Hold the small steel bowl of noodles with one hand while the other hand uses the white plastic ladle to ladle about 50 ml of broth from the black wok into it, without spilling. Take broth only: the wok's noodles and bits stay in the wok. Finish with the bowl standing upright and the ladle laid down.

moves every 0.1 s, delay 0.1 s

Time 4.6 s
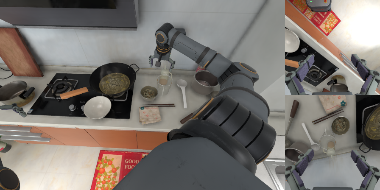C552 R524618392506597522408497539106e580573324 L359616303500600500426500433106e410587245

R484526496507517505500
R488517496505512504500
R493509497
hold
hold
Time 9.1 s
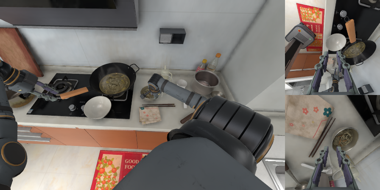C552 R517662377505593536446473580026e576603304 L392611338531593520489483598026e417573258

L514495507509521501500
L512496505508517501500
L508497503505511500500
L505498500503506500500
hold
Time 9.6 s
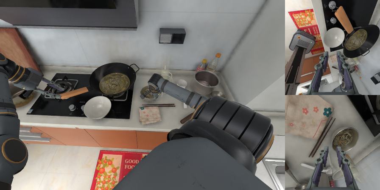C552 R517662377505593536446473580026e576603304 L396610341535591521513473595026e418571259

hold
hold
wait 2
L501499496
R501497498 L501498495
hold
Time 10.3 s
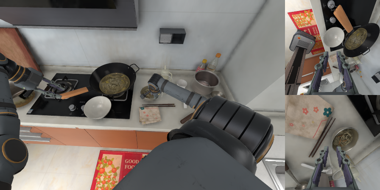C552 R517662377505593536446473580026e576603304 L397610341535591521514472595026e418571259

hold
R500498498
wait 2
R501506501
R502514504
R504524509
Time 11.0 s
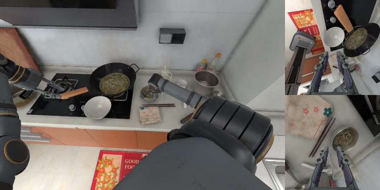C552 R518662377505593536446473580026e576603304 L397610340535591521514472595026e419572259

R504530511
R504531511
R503528510
R502524508
R501520507 L501499497
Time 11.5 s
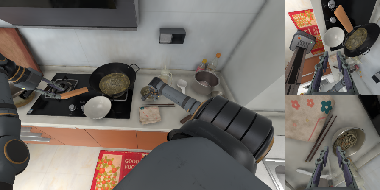C552 R519674381505594535446473580026e570609301 L397610340535591522514472595026e419572259

R501513503
hold
hold
R500499499501500500474
hold
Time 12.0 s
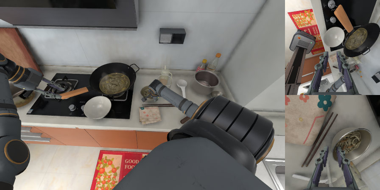C552 R519679383505593535446473580026e567611300 L397610340535591522514472595026e419572259

hold
R500498499500500500500
hold
hold
hold
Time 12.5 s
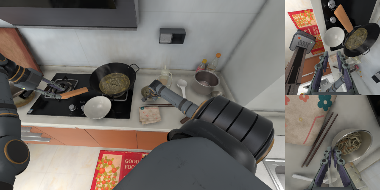C552 R519679383505593536446473580005e567612300 L397610340535591521514472595026e419572259

hold
hold
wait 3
R497490497
R494481496
R490464494
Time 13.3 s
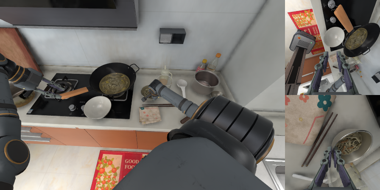C552 R519678383505593535446473580005e567611300 L397610340535591521514472595026e419572259

R488450492501499501500
R489437492501497501500
R492431493501496502500
R493429494501494502500
R490429494501492502500
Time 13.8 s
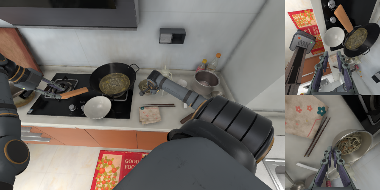C552 R515658381503593537444471578005e573604305 L397610340535591521514472595026e419572259

R483430495501489502500
R475432495501486502500
R464439496502483503500
R454447496503480503500
R444460496503478503500
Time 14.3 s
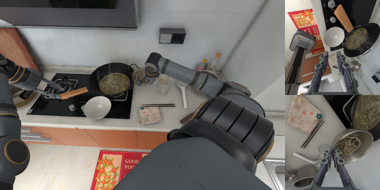C552 R506632380494593537433469567005e580588316 L397610340535591521514472595026e419572259

R438470497504477502500
R433482496503476502500
R429490494503476501500
R428496492503476500500
R427500490503476500500
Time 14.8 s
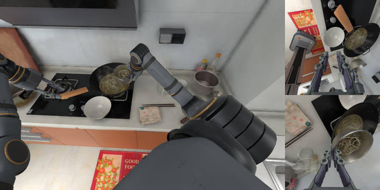C552 R481623379480591536416465542005e553608315 L397610340535591521514472595026e419573259

R428503488503476500500
R429506487503476500500
R430506485502476499500
R430506483502476498500
R430504480501477498500
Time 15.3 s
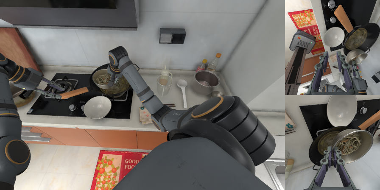C552 R456625376472591531407466515005e521614307 L397610340535591522514472595026e419573259

R432502477500477498500
R435499473499478497500
R440495472499479497500
R451494475499483497500
R465493480500487498500
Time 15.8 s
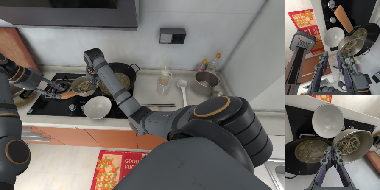C552 R427626367468593520406471483005e498608302 L397610340535591522514472595026e420573259

R480495487
R492497493500496500500
R498498497
hold
hold
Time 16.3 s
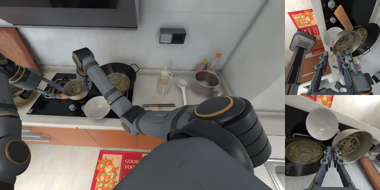C552 R420625363469593517407473475005e491604300 L397610340535591522514472595026e420573259

R501498499500500501500
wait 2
L503505499
L505511500
L507519501
L509522502
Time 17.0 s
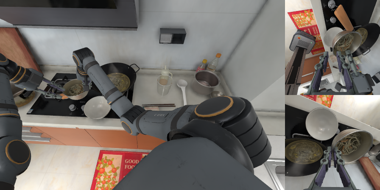C552 R420625363468593517407473474005e491604300 L398611340535591522514472595026e420573259

L510524503
L510522503
L509519502
L508516501
L505510500
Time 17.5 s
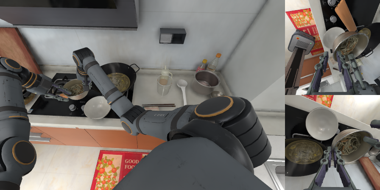C552 R420625363468593517407473474005e491604300 L401620342536591521514472595026e422575259

hold
hold
L502499498500500500474
hold
L502498497
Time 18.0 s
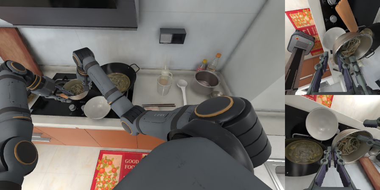C552 R420625363468593517407473474005e491604300 L402623343536591521514472595026e422575259

hold
hold
hold
R502499500
hold
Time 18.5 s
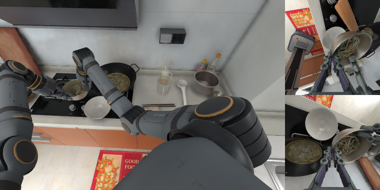C552 R420625363467593516408472473005e491604300 L402624343536591521515472595003e422575260

hold
hold
R502500500500502500520
hold
hold
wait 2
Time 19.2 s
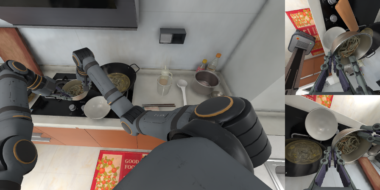C552 R420625363467593516408472473005e491604300 L402624343536591520515473595003e422574260

hold
hold
hold
R502496498
R504489497
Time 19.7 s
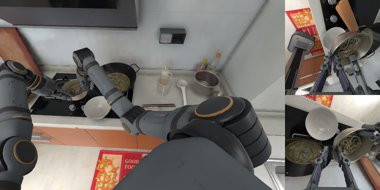C552 R420625363468593517407472475026e491604300 L402623343536591521514473595003e422575260

R508481497500500501516
R515471499500502503500
R521468504500505507500
R525478513499509512500
R526492521499512516500
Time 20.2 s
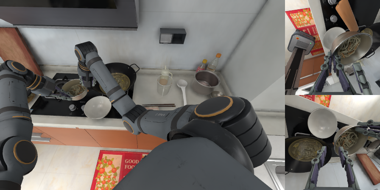C552 R425617364464592518408468478042e493605301 L402623343536591521514473595003e422575260

R527503526499513519500
R527505527499513520500
R527505524499513521500
R527504521499513521500
R527503518499513522500
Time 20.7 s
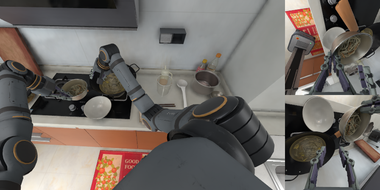C552 R435617373446580524417445494042e511612306 L402623343536591521514473595003e422575259

R527502515499513522500 L502500497
R527501513499512522500 L506505499
R527501511498512522500 L510510501501501500500
R527502510497512522500 L513514502
R527502509497512522500 L513514502501502500500
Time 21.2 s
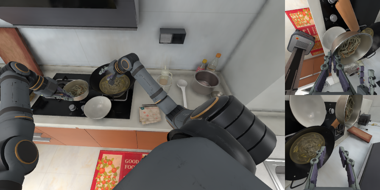C552 R445619380429562534437423508042e537615308 L403626344536591521515473595003e422575260

R528502508496512522500 L510510500
R529502508496512522500
R531503508496512522500 L502500497
R533503509497512522500
R535504510497513522500
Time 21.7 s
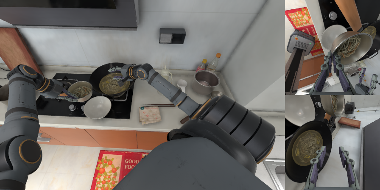C552 R455620384421544543461410521042e560611306 L406629345536591520516472595003e423576260

R539505511497513521500
R543505512497514521500
R543505512497513519500
R536504510498511515500
R525503506499507511500
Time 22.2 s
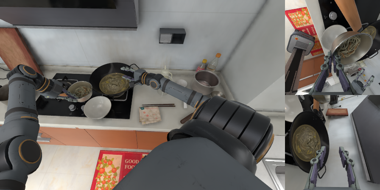C552 R472623389420521556495405530042e578602304 L406629345536591520516472595003e423576260

R517501502500505508500
R515501502500504506500
R516501502500505505500
R516500502500505505500
R516500502500505505500
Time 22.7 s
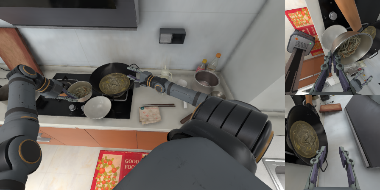C552 R480625392422513562508405531042e582598303 L406629345536591520516472595003e423576260

R523501503499506506500
R537504507498509511500
R553507510498513514500
R564509511497515517500
R570511512497516518500
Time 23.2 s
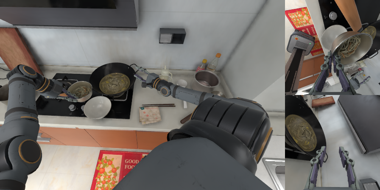C552 R493627395429505570523408531042e587593302 L406629345536591520516472595003e423576260

R572512512496517518500
R572514511495518517500
R572515510494518516500
R571516509493518516500
R570517508492518516500
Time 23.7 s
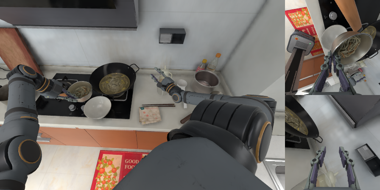C552 R520633400446496584550419529042e592586301 L406629345536591520516472595003e423576260

R567519507491518516500
R564520506490518515500
R560521505489517515500
R556522503488517516500
R551523502488516516500
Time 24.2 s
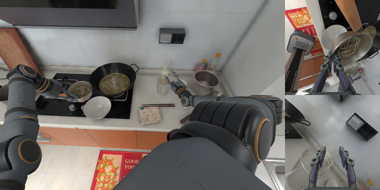C552 R546641403467499595572435524042e594584299 L405629345536591520516472595003e423575260

R548524500488516516500
R544524498488516516500
R540525497487515516500
R536525495487515517500
R533525494487514517500
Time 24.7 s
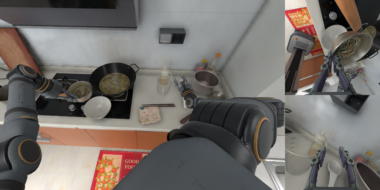C552 R564651404487511599589457517042e595585297 L405629345536591520516472595003e423575260

R529525493488514517500
R525525492488513518500
R521525491488513518500
R519525490488512519500
R516524490489512518500
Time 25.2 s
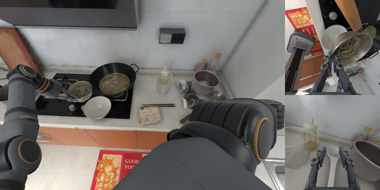C552 R575662402500526597598482505042e595586296 L405629345536591520516472595003e423575260

R513522490490510516500
R510516492492508512500
R507509494495505507500
hold
R501500498
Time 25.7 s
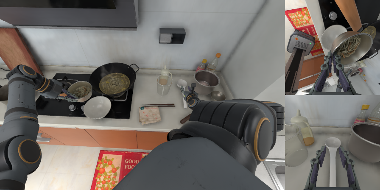C552 R579669399505537593600500494042e595587295 L405629345536591520516472595003e423575260

hold
hold
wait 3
L500497498
hold
hold
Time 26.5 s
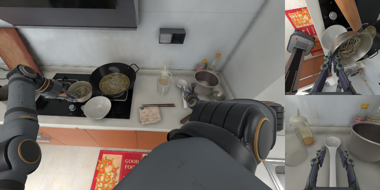C552 R579670399506538592600500494042e595587295 L405629345536591520516472595003e423575260

hold
R501504498
R502511499500499500500
R503521498
R503528498500498500500 L501498497
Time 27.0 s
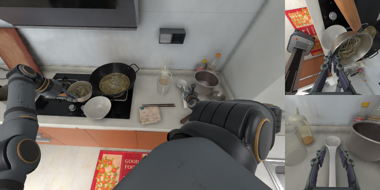C552 R580672399505538593600500494042e594589294 L405629345536591520516472595003e423575260

R503529497
R502526497
R501521498
R500517498
hold
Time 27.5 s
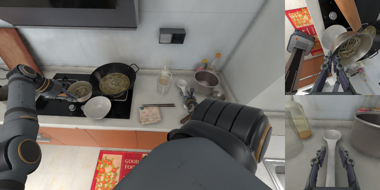C552 R581682399504537593600500496042e587600291 L405629345536591520516472595003e423575260

R500505498
hold
R500499498500500500460
R500498498500500500460
R500498499500500500460
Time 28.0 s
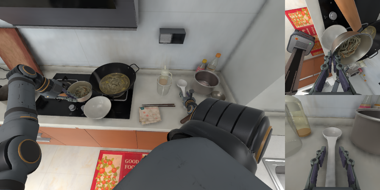C552 R581685399504538593600500496042e584603291 L405629345536591520516472595003e423575260

R500498499
R500498499500500500465
hold
hold
hold
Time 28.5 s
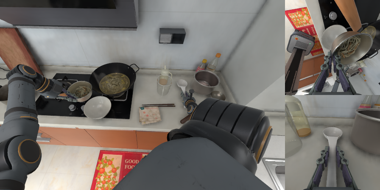C552 R581685399504538592600500496020e584603291 L405629345536591520516472595003e423575260

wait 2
R500490499
R500480499501500500500
R500461501502500499500
R500447503503499498500
R498441509507497494500
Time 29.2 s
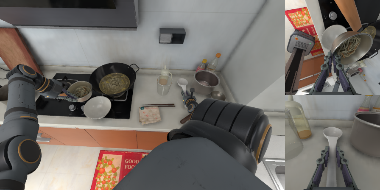C552 R581680399504537593600500496020e588599291 L405629345536591520516472595003e423575260

R497442515512495490500
R493445520516493487500
R489446523518491487500
R481447522518489487500
R473448520518487488500
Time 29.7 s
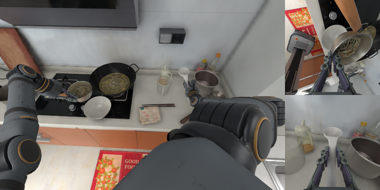C552 R579658405502523597599487502020e595583298 L405629345536591520516472595003e423575260

R463449517518485490500
R455451513517483491500
R446454509515481493500
R440458504512480494500
R435462499509479496500
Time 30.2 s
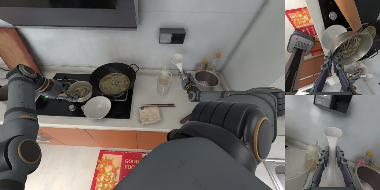C552 R565640413483502599594472517020e594579304 L405629345536591520516472595003e423575260

R433467495507479497500
R431472490505478498500
R430476486503478498500
R430480481501478498500
R431483477499479497500
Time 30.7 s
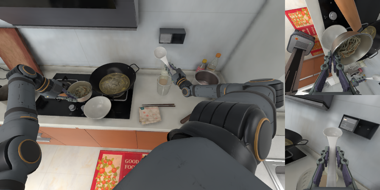C552 R538628412456494590585465539020e593575309 L405629345536591520516472595003e423575260

R431486474497479497500
R432488470495479496500
R432490467494479495500
R433492465493480494500
R435494463491481493500
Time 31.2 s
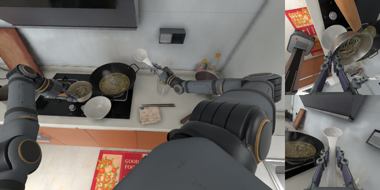C552 R511623403433500574569464563020e592572312 L406629345536591520516472595003e423575260

R437495461490482491500
R439496462488484488500
R443497465487486487500
R453498473487489486500
R466498487488496487500
